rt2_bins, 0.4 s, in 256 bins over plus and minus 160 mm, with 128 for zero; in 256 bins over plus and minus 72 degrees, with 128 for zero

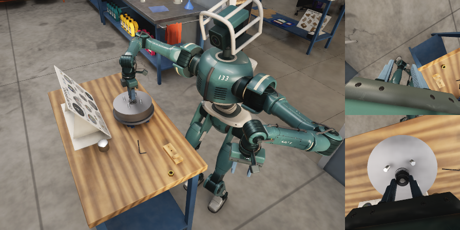R 349 -351 152, 0 0 -100, 27 96 0, 33. L 383 359 207, 0 -1 -100, 50 -87 0, 46. Base. Camera 933 547 947, -53 -53 -67, -71 70 1

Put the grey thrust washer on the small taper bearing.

0 128 128 115 128 128 128 254 128 128 128 128 128 128 147 128 128 128
